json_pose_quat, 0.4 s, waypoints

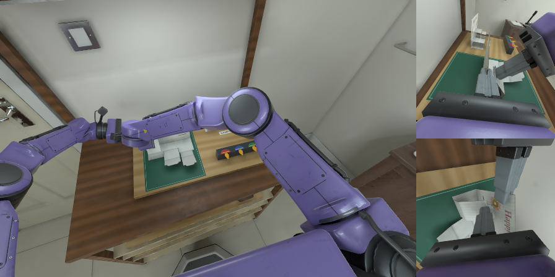R 607 105 120, 57 1 -82, 82 2 57, 0. L 647 138 133, 3 -94 -34, -100 -3 0, 0. Base. Head -15 51. Camera 123 -19 666, 61 -16 -78, -26 -97 0
{"right": {"position": [0.607, 0.105, 0.120], "rotation": [0.211, 0.666, 0.684, 0.212], "gripper": 0.000}, "left": {"position": [0.647, 0.138, 0.133], "rotation": [0.400, 0.589, -0.568, 0.412], "gripper": 0.000}, "base": [0.000, 0.000, 0.000], "head": [-0.259, 0.894]}

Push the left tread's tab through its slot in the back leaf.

{"right": {"position": [0.622, 0.105, 0.089], "rotation": [0.212, 0.665, 0.683, 0.215]}, "left": {"position": [0.648, 0.138, 0.132], "rotation": [0.399, 0.589, -0.569, 0.413]}, "head": [-0.257, 0.894]}
